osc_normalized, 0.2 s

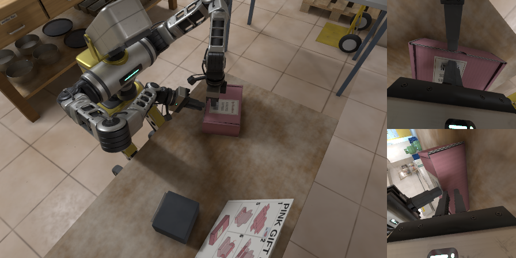R 365 111 66, 68 57 -47, -41 -23 -88, 14. L 408 142 86, 1 1 -100, -46 89 0, 0. Base. Camera 755 -408 846, -36 43 -82, 79 61 -2

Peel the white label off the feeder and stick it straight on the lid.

[0.032, -0.161, 0.189, 0.004, -0.001, -0.004, 0.08, -0.032, 0.119, 0.210, -0.002, 0.002, 0.014, 0.27, 0.000, 0.000, 0.000]
